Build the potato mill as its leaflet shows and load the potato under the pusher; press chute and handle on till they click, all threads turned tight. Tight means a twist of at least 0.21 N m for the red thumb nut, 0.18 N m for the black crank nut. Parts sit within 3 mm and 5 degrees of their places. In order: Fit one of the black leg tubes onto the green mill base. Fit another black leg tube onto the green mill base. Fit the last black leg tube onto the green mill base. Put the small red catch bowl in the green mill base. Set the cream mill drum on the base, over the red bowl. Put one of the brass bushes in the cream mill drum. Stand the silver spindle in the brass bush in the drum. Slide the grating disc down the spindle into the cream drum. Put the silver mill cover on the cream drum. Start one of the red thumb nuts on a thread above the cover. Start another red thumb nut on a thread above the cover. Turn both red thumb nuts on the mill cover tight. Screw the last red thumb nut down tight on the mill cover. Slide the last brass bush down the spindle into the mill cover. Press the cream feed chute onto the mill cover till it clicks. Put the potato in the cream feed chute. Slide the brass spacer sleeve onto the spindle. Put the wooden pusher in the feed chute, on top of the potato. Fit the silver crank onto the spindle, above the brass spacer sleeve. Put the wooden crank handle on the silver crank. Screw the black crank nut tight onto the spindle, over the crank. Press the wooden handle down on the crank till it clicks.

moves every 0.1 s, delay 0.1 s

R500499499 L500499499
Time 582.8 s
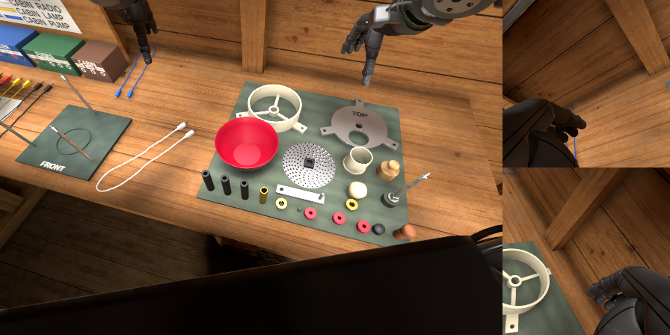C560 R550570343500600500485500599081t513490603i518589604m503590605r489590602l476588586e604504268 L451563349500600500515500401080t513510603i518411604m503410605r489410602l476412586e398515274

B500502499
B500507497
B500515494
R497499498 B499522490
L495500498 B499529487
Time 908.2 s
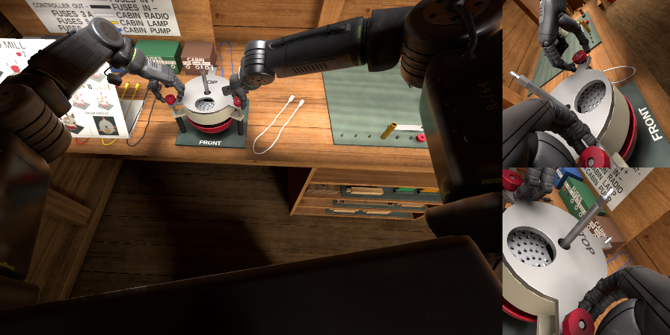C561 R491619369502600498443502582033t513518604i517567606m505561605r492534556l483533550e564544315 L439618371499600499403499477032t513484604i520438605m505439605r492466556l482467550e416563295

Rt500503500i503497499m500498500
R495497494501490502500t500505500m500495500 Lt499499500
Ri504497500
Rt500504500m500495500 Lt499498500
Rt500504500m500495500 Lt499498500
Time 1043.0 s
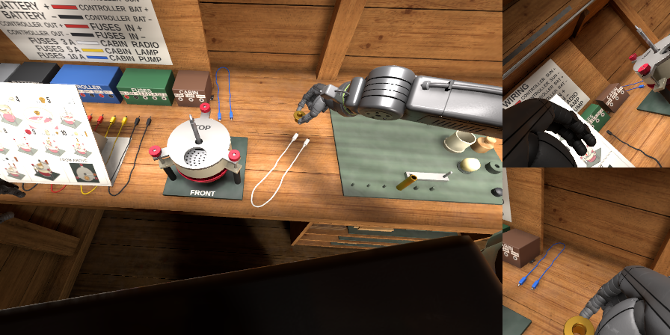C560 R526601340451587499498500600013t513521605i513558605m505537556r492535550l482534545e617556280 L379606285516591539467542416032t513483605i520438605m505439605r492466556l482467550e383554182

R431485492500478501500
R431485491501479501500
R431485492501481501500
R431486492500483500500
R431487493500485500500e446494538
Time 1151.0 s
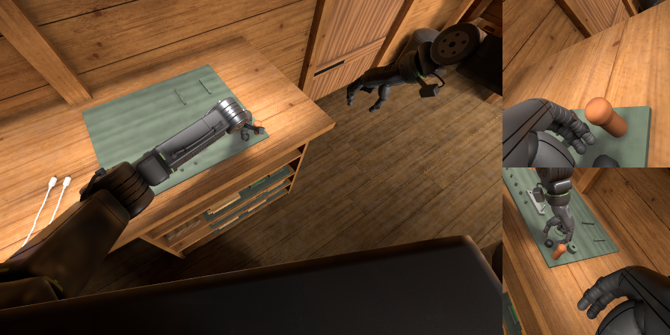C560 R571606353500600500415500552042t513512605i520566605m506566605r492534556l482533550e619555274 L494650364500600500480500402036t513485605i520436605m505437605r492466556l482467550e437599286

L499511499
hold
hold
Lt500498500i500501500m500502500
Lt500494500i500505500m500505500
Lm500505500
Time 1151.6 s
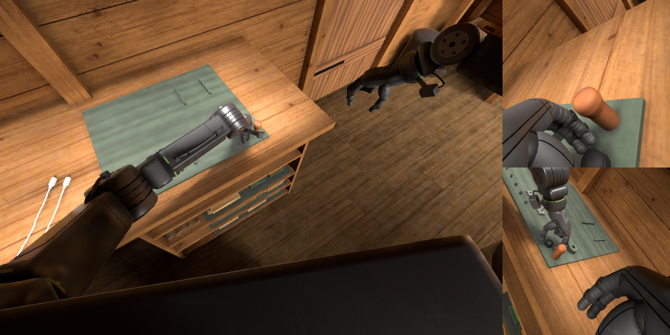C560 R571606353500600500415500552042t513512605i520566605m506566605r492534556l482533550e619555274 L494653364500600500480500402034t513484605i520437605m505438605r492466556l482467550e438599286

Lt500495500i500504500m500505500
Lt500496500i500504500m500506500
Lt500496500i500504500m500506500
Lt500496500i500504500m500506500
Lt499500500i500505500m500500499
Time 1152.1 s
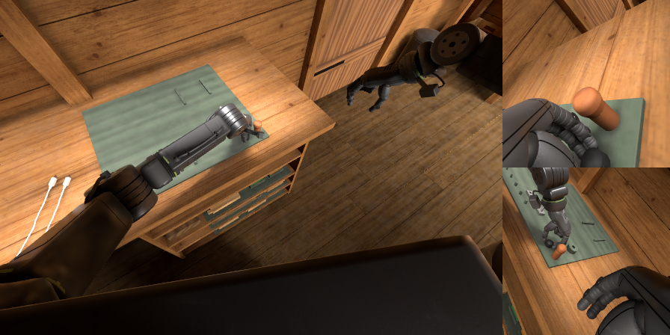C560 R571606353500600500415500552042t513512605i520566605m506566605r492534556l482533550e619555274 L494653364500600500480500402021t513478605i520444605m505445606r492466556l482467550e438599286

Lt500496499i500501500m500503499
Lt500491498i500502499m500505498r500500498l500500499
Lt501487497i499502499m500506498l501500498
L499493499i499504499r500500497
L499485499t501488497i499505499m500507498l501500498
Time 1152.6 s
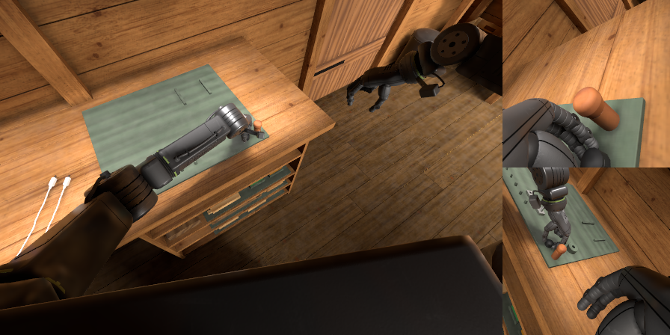C560 R571606353500600500415500552042t513512605i520566605m506566605r492534556l482533550e619555274 L494653364500600500480500402019t513477605i520444605m505446606r492466554l482467549e438599286

L499479499r500500498l501500498e494492506
Re500497502 L499479499r500500498
L499484498t501488497m500507497r500500498l500500498
L500491498r500500498l500500498
Lt500487496r500500498
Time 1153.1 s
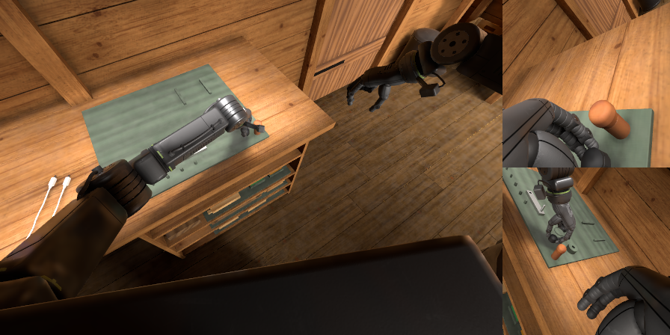C560 R571606353500600500415500552042t513512605i520566605m506566605r492534556l482533550e619554274 L494646364500600500480500402019t514477605i520445605m506446606r492466551l482467546e435597287

Lr500500498l500500498
Lr500500498
L499499499
L498496498
L495488497
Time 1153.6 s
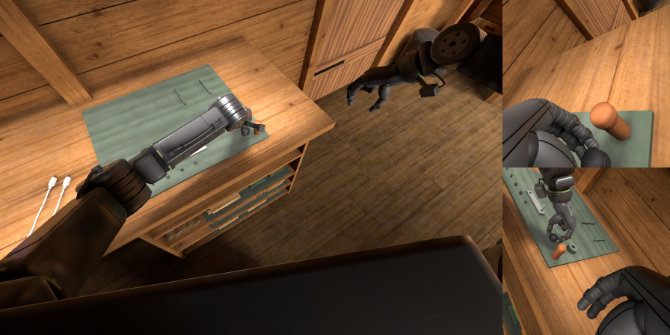C560 R571606353500600500415500552042t513512605i520566605m506566605r492534556l482533550e619554274 L494645364500600500480500402019t513477604i520445605m506446606r492466548l482467544e435597287

L489480492501501500500
L478471483503502499500
L466468473506503498500
L456471464507503498500
L450478459507503498500
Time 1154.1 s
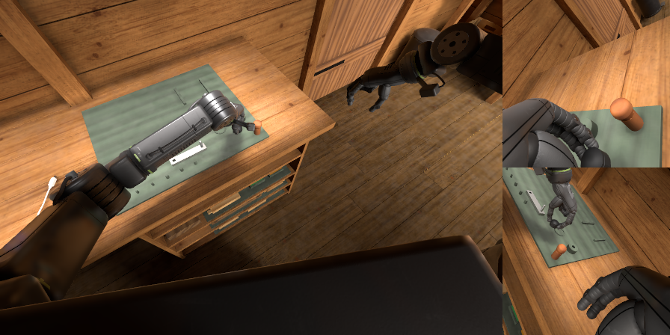C560 R571606353499600500415500552042t513512605i520566605m506566605r492534556l482533550e619554274 L484635357502600506478506403019t513477604i520445605m506446606r492466548l482467544e420597282

L447483456507503498500e436498460
L445486456507503498500
L444487458507504498500
L443487460507504498500
L442485463507504497500
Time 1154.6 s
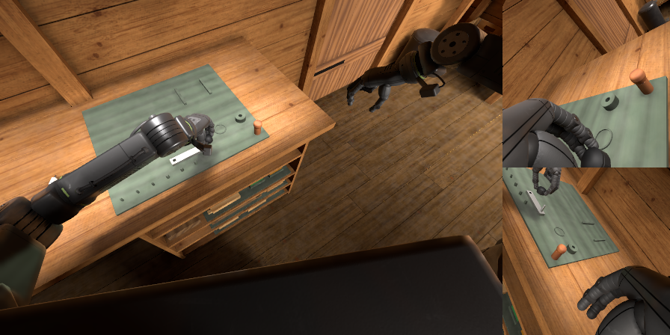C560 R571606353499600500415500552042t513512605i520566605m506566605r492534556l482533550e619554274 L465629342505599516474517405019t513477604i520445605m506446606r492466548l482467544e399596268

L440482467507504497500
L440477472507504498500
L440472478507503498500
L441467485507503498500
L442462491507503498500
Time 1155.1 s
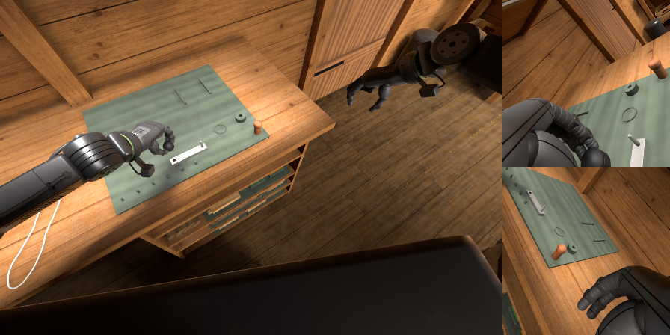C560 R571606353500600500415500552042t513512605i520566605m506566605r492534556l482533550e619554274 L438619330510596527470529409019t513477604i520445605m506446606r492466548l482467544e376579242

L443459495507503498500
L445458496506503498500
L445459493506502498500
L446464486506502498500
L450475473505502498500
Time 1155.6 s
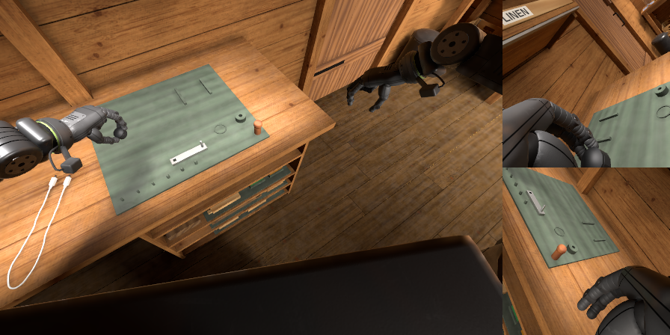C560 R571606353500600500415500552042t513512605i520566605m506566605r492534556l482533550e619554274 L417604328513593534467536413019t513477604i520445605m506446606r492466548l482467544e370562229

L457488460505502498500
L465501449e508461451
L471510443503500500500e512482447
L478514445e514503446
L486516451
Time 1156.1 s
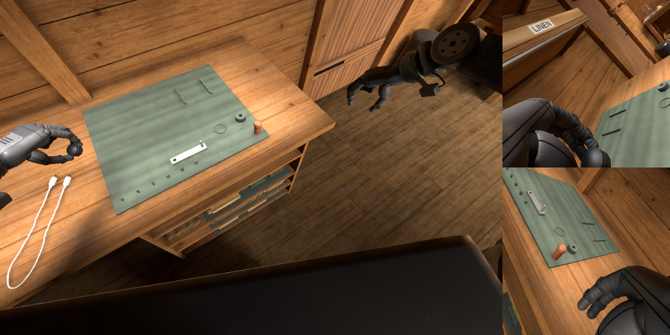C560 R571606353500600500415500552042t513512605i520566605m506566605r492534556l482533550e619554274 L401601311515591539465542416019t513477604i520445605m506446606r492466548l482467544e371544210

L492515462
L496512473
L499508485i500506498r500499499l500499499
L500504492
hold
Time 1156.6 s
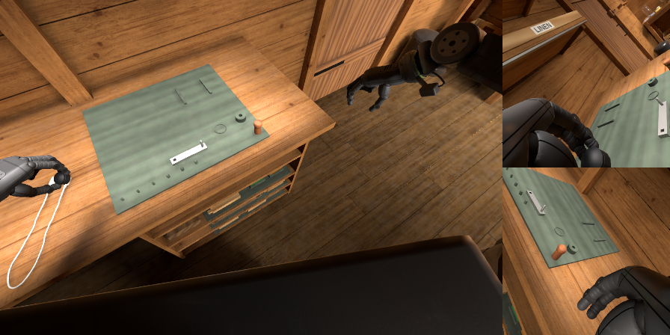C560 R571606353500600500415500552042t513512605i520566605m506566605r492534556l482533550e619554275 L397606298515591540466542416018t513477604i520445605m506446606r492466548l482466543e376548194

L500500498500500499500
Lr499499499l500499500
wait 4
L501499499
hold
L501500499
L501500499
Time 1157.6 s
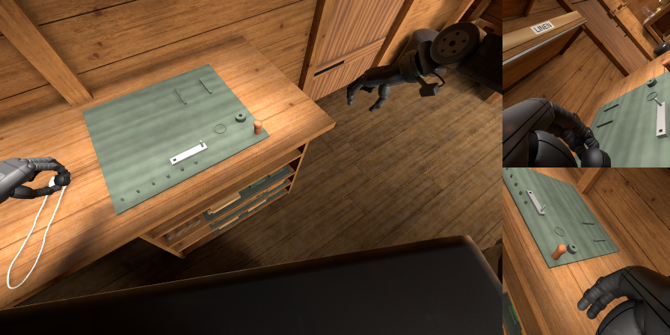C560 R571606353500600500415500552042t513512605i520566605m506566605r492534556l482533550e619554275 L398606298516590539466543416018t513477604i521445605m506446606r491465547l482465543e376549194

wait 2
Lt501488497r500499500
B500503502
B500510509
B499519518
B498528527
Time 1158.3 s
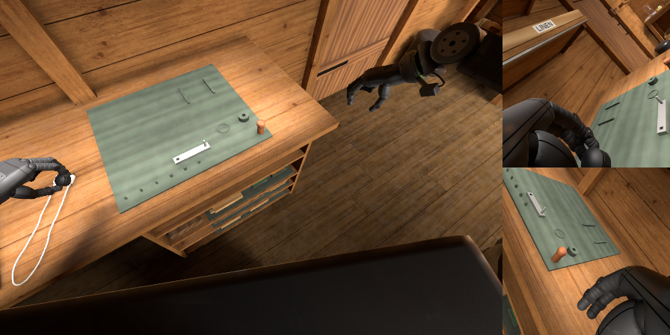C560 R571606353499600500415499552042t513512605i520566605m506566605r492534556l482533550e617554274 L397605298515591539466542416019t514477604i521445605m506446606r491464547l482465543e374549193

B497537535
B497545543
B496552549
B495557554
B494561558
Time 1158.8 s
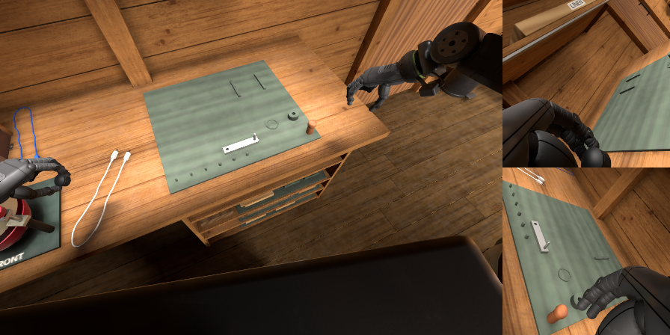C560 R571606353500600500415500552042t513512605i520566605m506566605r492534556l482533550e619554274 L397606298516591539466542416019t514477604i521445605m506446606r491464547l482465543e376549193

B494563561
B494564561
B494564561
B494563559
B494559556
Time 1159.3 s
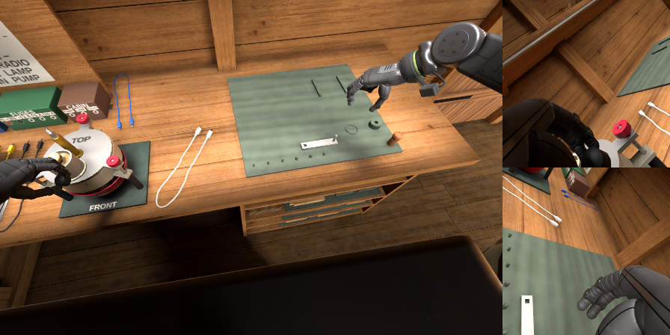C560 R571606353500600500415500552042t513512605i520566605m506566605r492534556l482533550e620554274 L398606298516590539466543416019t514477604i521445605m506446606r491464547l482465543e377549193

B495554552
B496548547
B497542539
B498533531
B499524523
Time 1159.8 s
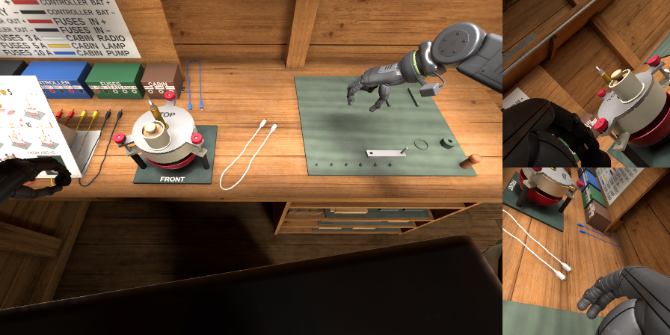C560 R572605353500600500415500553042t513512605i520566605m506566605r492534556l482533550e621554275 L398606298516590540466543416019t514477604i521445605m506446606r491464547l482465543e378549194

B499515514
hold
hold
hold
hold
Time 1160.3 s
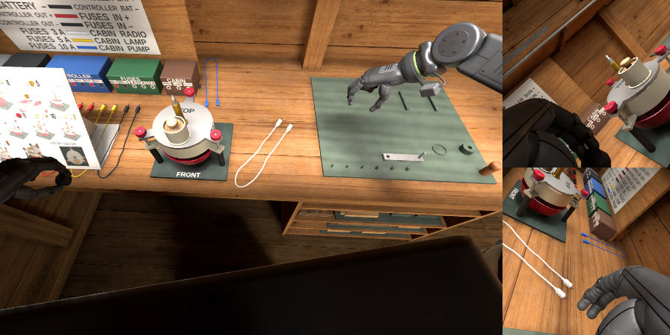C560 R572606353500600500415500553042t513512605i520566605m506566605r492534556l482533550e619554275 L398606298516590539466543416019t514477604i521445605m506446606r491464547l482465543e376549194

hold
hold
hold
hold
R502500499t500501500i500499500m500499500
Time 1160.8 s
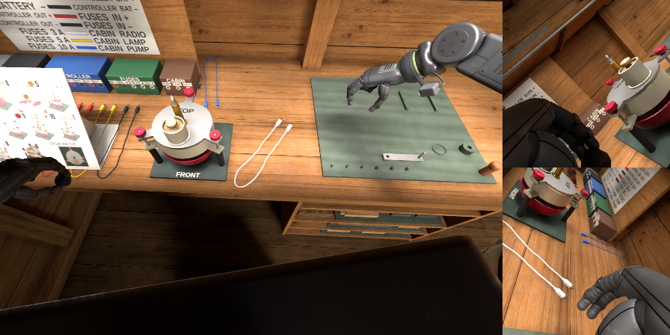C560 R571606353500600500415500552042t513512605i520566605m506566605r492534556l482533550e620554275 L398606298516590539466543416019t514477604i521445605m506446606r491464547l482465543e376549194

R509502497500502500500t500504500i500498500m500498500
R518505495500504500500t500513498i499494499m499494498r500500498l501500499
R530511493500510500500t500504500i500498500m500498500r500500499l501499500 Lt502487497
R539517491500516500500t500498500i500501500m500501500r500500501
R542521490500520500500r500500501
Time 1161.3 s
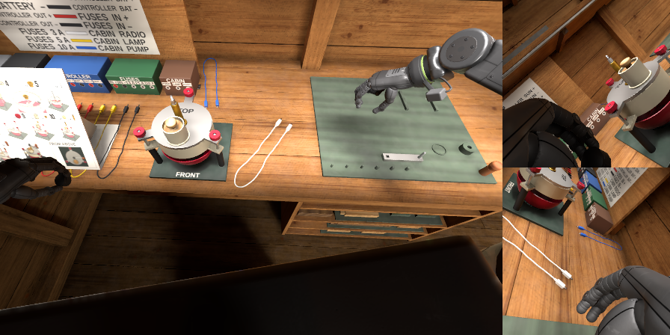C560 R580609352500600500420500560033t513518604i520563605m505563605r492534555l482533550e622554270 L398606298516590539466543416018t514477605i521445605m506446605r491464547l482465543e376549194

R541522490500522500500
R538521491500523500500
R535520492500524499500
R533519493500524499500
R532520492500523499500
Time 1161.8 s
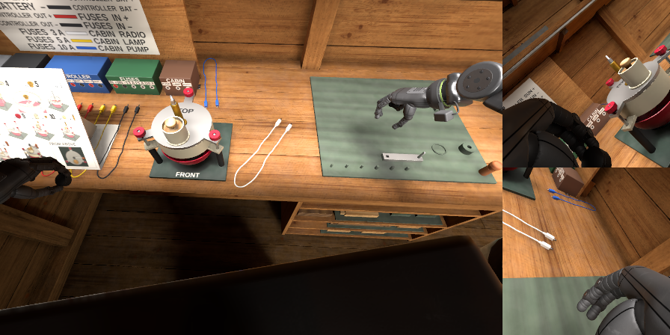C560 R595618348500600499445500583038t513514604i520565605m505565605r492534556l482532550e624554261 L398606298516590539466543416018t515477605i521445605m506446605r491464547l482465543e376549194

R531520492501523500500
R531520492501523500500 Lt499488496m499506498
R531521492500523500500
R532523492500523500500
R533525493500523499500
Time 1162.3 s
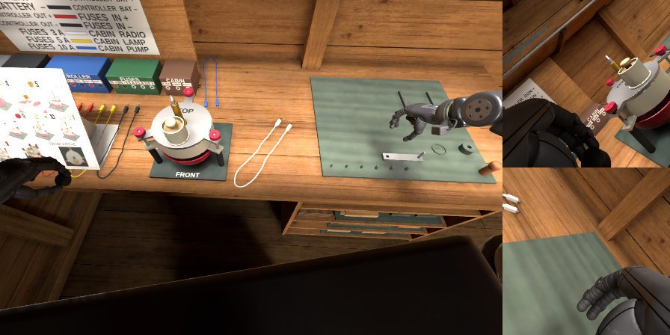C560 R607626346499600500472500596038t513514604i520565605m505565605r492534556l482532550e625553257 L398606298516590539466543416018t514477604i521445605m505446606r491464547l482465543e376549194

R535528492500523499500
R533531492500521499500
R531532493500518499500
R522529494500512500500
R514523496
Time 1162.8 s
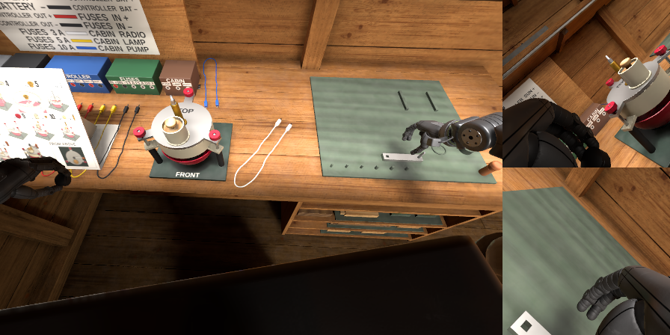C560 R621639343500600500502500600038t513514604i520565605m505565605r492534556l482532550e625555257 L398606298516590539466543416018t514477604i521445605m505446606r491464547l482465543e376549194

R507514497
hold
R501501499
hold
hold
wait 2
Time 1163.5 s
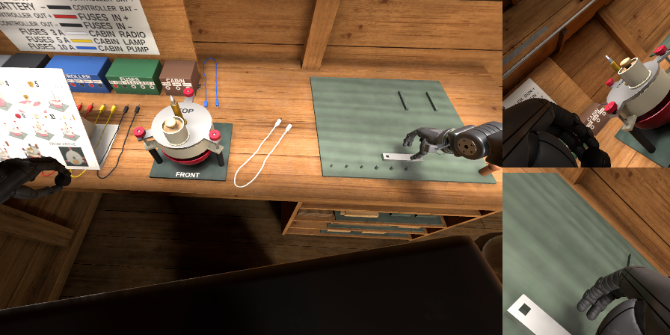C560 R623643343499600500505500600038t513514604i520565605m505565605r492534556l482532550e625556259 L398606298516590539466543416018t514477604i521445605m505446606r491464547l482465543e376549194

hold
R500499500
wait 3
R500506499501500499500
R500512499
R500519499
R500521499
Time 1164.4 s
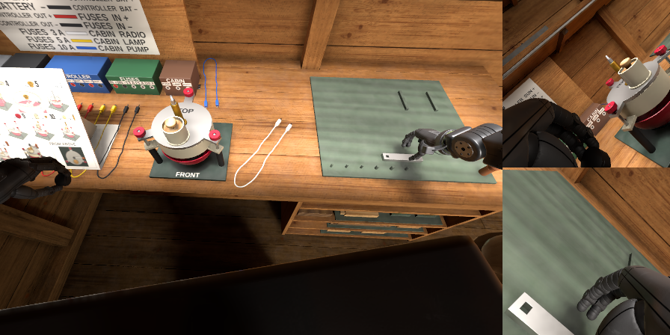C560 R623646343500600500505500600038t513514604i520565605m505565605r492534556l482532550e624557260 L398606298516590539466543416018t514477604i521445605m505446606r491464547l482465543e376549194

R499520499 Lt500488497i498507498
R500516499
R500510499
R500505499
hold
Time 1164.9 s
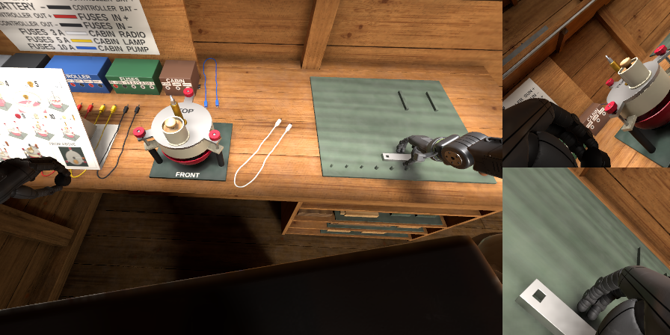C560 R623653343500600500505500600038t513514604i520565605m505565605r492534556l482532550e623560264 L398606298516591539466543416019t514477604i519445605m505447606r491464547l482465543e376549194

Rt500504500i500497500m500498500
R500499499t500506500i500495500m500495500
Ri500495500
Rt500504500i500495500m500495500
Rt500504500i500495500m500495500
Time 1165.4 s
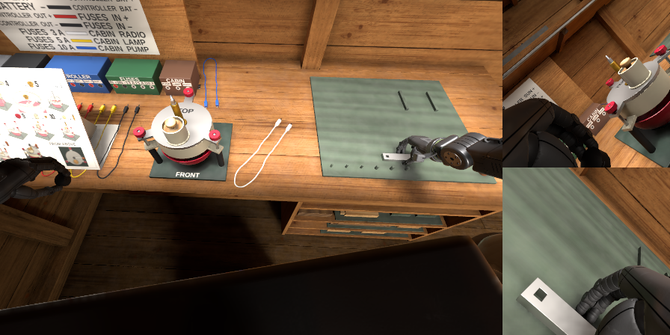C560 R623653343500600500505500600028t513519604i520560605m505560605r492534556l482532550e623560264 L398606298516591539466543416019t514477604i519445605m505447606r491464547l482465543e376549194

Ri500495500m500495500
Rt500504500i500495500m500495500
Rt500499500i500499500m500495500
Rt500504499i500498499m500499499
Rt500510497i499496498m500497498r500500498l500501499
Rt501516495i499494498m500496497l500500498
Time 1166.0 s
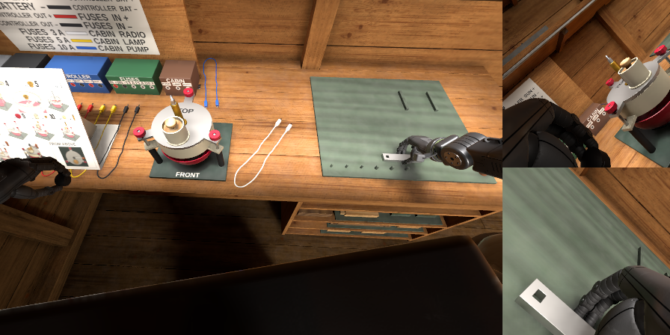C560 R623653343500600500505500600021t513521605i520555605m505555605r492534556l482532550e623560264 L398606298516591539466543416019t514477604i519445605m505447606r491464547l482465543e376549194

Rt501516496i499493499m499494498r500500497
R500498499t502514496i499493498l501500498 Lt499488497
R500491499r500500498l501500498
R500483499i499492498r500500498
R500478499r500500498l500500498
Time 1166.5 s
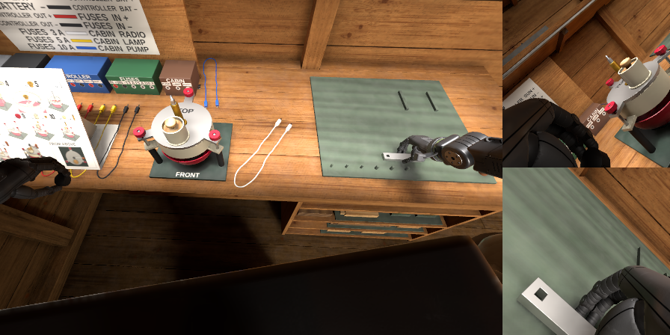C560 R623651343500600500505500600019t513523604i520555605m505555605r492534552l483533547e623559263 L398606298516591539466542416019t512477604i519445605m505447606r491464547l482465543e376549194

R500478499
R499485499r500500498l500500498
hold
hold
Rt501513497r500501498l500501499
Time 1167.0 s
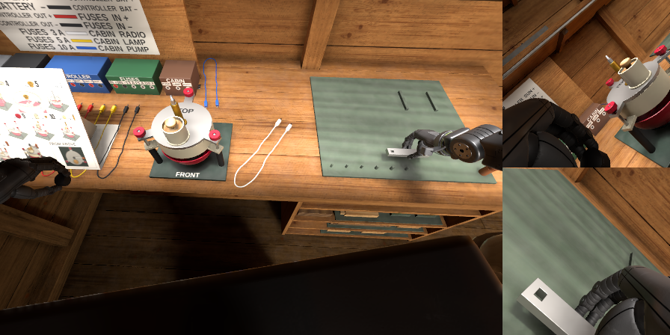C560 R623646343500600500505500600019t513523604i520555605m505555605r492533549l483533544e624557260 L398606298516590539466543416019t512477604i519445605m505447606r491464547l482465543e376549194

hold
hold
R499489499
R495478499t501514496r499501499l500501499
R482465500
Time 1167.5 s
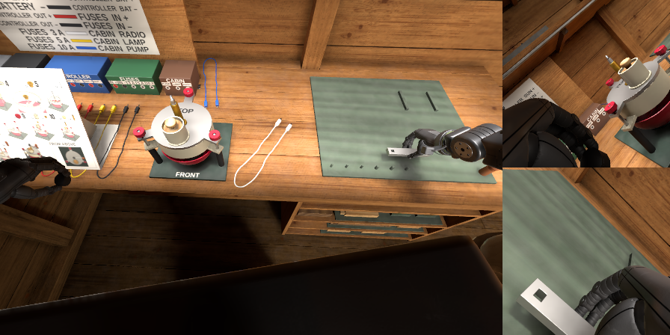C560 R623643343500600500505500600019t513523604i520555605m505555605r492535548l482534543e625556259 L398606298516591539466542416019t512477604i519445605m505447606r491464547l482465543e376549194

R467460499
R451463495
R441471489
R435479483
R433483478
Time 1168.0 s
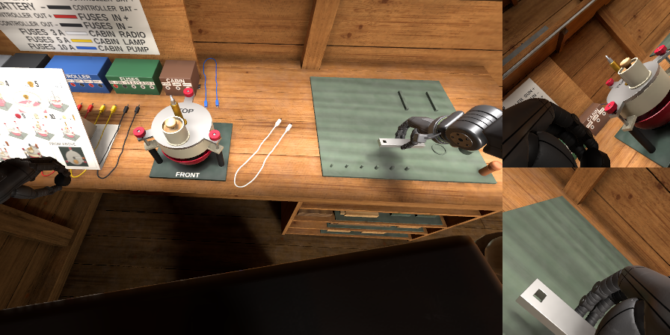C560 R604630340501600500505500600019t513523604i520555605m505555605r491535547l482535543e626553254 L398606298516591539466543416019t512477604i519445605m505447606r491464547l482465543e376549194

R433485475501499501500
R433486473
R433486474
R432486475
R431485479
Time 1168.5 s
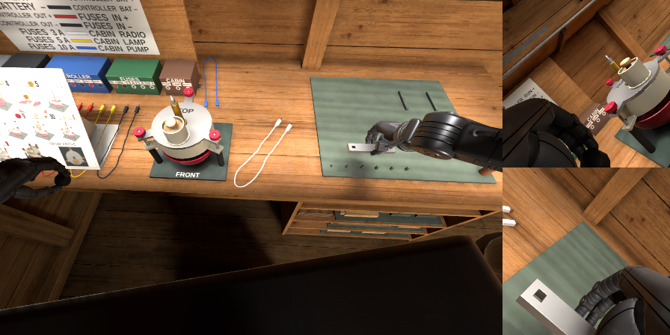C560 R576624331500600502505498600019t513523604i520555605m505555605r491535547l482535543e625554257 L398606298516590539466543416019t512477604i519445605m505447606r491464547l482465543e376549194

R431484483e488512542 Le501500500
R431483488500499501500e482512552
R431482492e474510561
R432481496e466506567
R432481500e456487574
